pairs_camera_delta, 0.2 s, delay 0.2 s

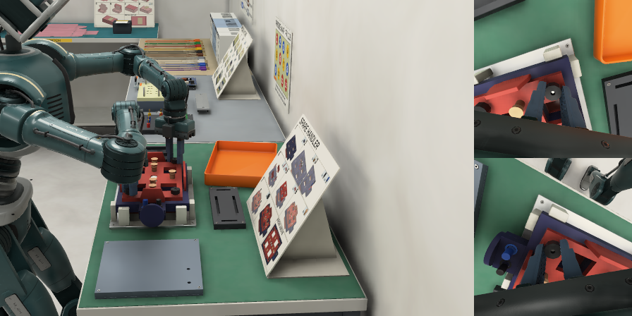R -282 82 1777, -1 94 34, -70 -25 67, 22. L -183 1 2001, -2 94 34, 90 17 -40, 22. Base. Camera 763, 2 -94 -34

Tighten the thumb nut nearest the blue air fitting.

R: position x=+0 y=+0 z=+0 rotation rx=-0.2 ry=+45.4 rz=+16.5 grip=-22 | L: position x=+0 y=+0 z=+0 rotation rx=-1.5 ry=+45.8 rz=+16.6 grip=-22 | base forward=+0 left=+0 turn_left=+0.0
